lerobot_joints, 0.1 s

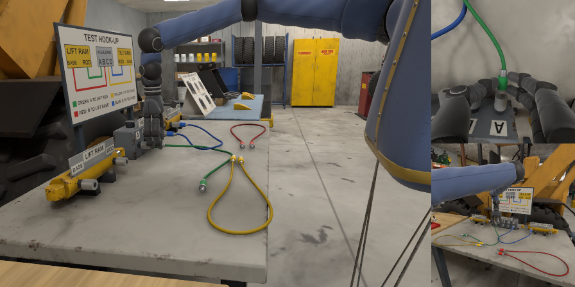R joints 105 30 -119 89 -70 14 49, 848 -206 61, -2 0 -100, -15 99 0, 13, tips 0 -19 175, 15 17 177, -15 16 177. Torso joints 679. Base. Camera 331 758 354, 28 -92 -27, -96 -28 -2
{"j1.pos": 105.4, "j2.pos": 30.2, "j3.pos": -119.0, "j4.pos": 89.1, "j5.pos": -69.8, "j6.pos": 14.2, "j7.pos": 49.3, "grip.pos": 9, "thumb_x.pos": 0.0, "thumb_y.pos": -19.4, "thumb_z.pos": 175.3, "index_x.pos": 15.2, "index_y.pos": 16.8, "index_z.pos": 177.4, "middle_x.pos": -15.2, "middle_y.pos": 16.4, "middle_z.pos": 177.3, "t1.pos": 679.3, "forward.pos": 0.0, "left.pos": 0.0, "turn_left.pos": 0.0}

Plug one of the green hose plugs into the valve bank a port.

{"j1.pos": 105.4, "j2.pos": 30.2, "j3.pos": -118.9, "j4.pos": 89.0, "j5.pos": -69.5, "j6.pos": 14.0, "j7.pos": 49.2, "grip.pos": 0, "thumb_x.pos": 0.0, "thumb_y.pos": 13.7, "thumb_z.pos": 157.2, "index_x.pos": 15.2, "index_y.pos": -9.7, "index_z.pos": 164.6, "middle_x.pos": -15.2, "middle_y.pos": -9.9, "middle_z.pos": 164.5, "t1.pos": 679.3, "forward.pos": 0.1, "left.pos": 0.0, "turn_left.pos": 0.0}
